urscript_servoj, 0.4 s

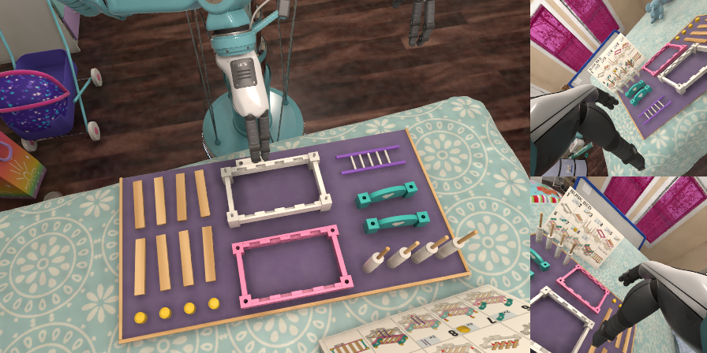R joints 68 14 -68 86 31 -85 62, 562 -36 363, 0 0 -100, 100 0 0, 96, tips 15 -12 123, 21 106 124, 4 106 125. L joints -15 43 13 143 34 -84 26, 336 328 332, 0 0 -100, -100 0 0, 96, tips 15 12 123, 21 -106 124, 4 -106 125. Torso joints 416. Base. Camera 916 -65 876, -45 5 -89, 18 98 -3
servoj([1.1798, 0.2408, -1.1833, 1.4979, 0.5325, -1.4864, 1.0813]) # right
rq_move(0) # right
set_thumb([0.015, -0.012, 0.123]) # right
set_index([0.021, 0.106, 0.124]) # right
set_middle([0.004, 0.106, 0.125]) # right
servoj([-0.2649, 0.7437, 0.2301, 2.4932, 0.5999, -1.4727, 0.4560]) # left
rq_move(0) # left
set_thumb([0.015, 0.012, 0.123]) # left
set_index([0.021, -0.106, 0.124]) # left
set_middle([0.004, -0.106, 0.125]) # left
set_torso([0.416])
set_base([0.000, 0.000, 0.0000])

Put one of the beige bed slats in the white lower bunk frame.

servoj([1.1799, 0.2405, -1.1833, 1.4970, 0.5326, -1.4861, 1.0810]) # right
servoj([-0.2205, 0.7594, 0.1765, 2.4553, 0.6424, -1.4476, 0.4139]) # left
